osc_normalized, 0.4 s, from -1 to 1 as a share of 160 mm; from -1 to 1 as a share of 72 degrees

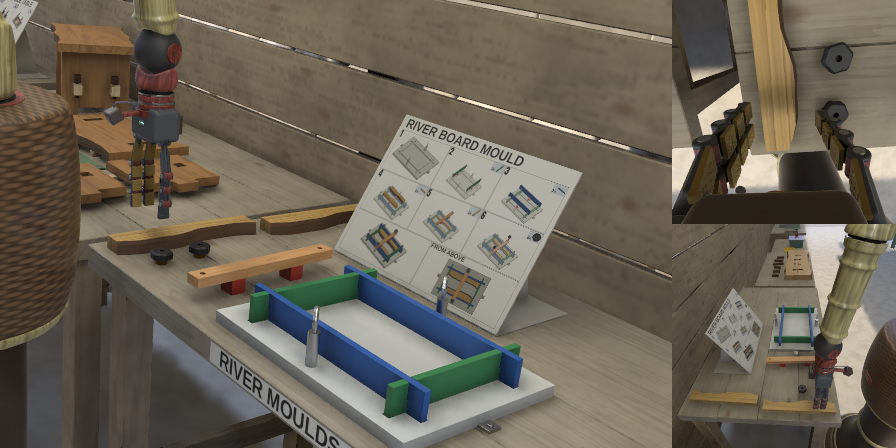R 400 52 929, 0 -2 -100, -8 -100 2, 70. Base. Camera -473 -1311 1464, 67 67 -32, 73 -67 10

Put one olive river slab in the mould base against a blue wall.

[0.006, 0.029, -0.003, 0.002, 0.001, 0.012, -0.06, 0.000, 0.000, 0.000]
